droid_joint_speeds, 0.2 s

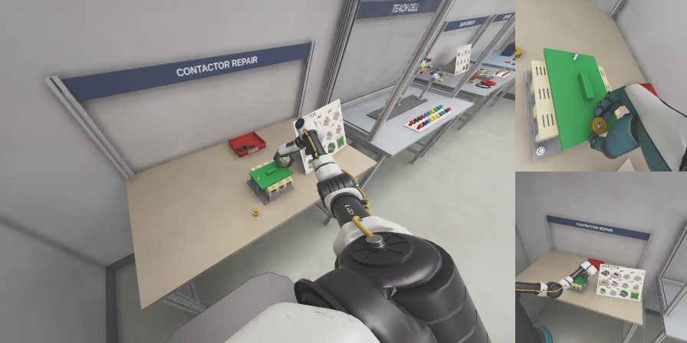R joints 39 39 56 65 -86 -66, 520 -481 115, 0 0 -100, 68 73 0, 27, tips 15 26 124, 25 68 125, 6 68 125, -10 42 57, -22 42 51. Torso joints 455. Base. Head -31 46. Camera 61 -48 708, 59 -36 -72, -52 -85 0

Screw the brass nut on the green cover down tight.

[0.01, -0.01, -0.02, -0.01, 0.00, -0.01, 0.72, 0.000, 0.000, 0.000, 0.000, -0.001, 0.005, 0.000, 0.000, 0.000, 0.000, 0.000, 0.000, -0.003, -0.004, 0.005, 0.000, 0.000, 0.000, 0.00, 0.00, 0.00]
